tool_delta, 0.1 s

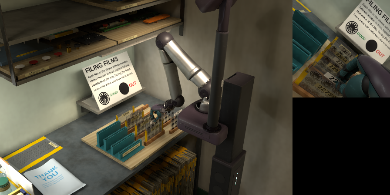R 49 1109 1744, -15 98 12, -79 -20 58, 0, tips 15 41 123, 23 51 125, 7 50 125, -10 43 56, -22 42 51. Camera 1275, 0 48 88, 100 0 0

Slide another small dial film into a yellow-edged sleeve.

R500496515500500500500t502535480i496482491m497479486r500500500l500500500
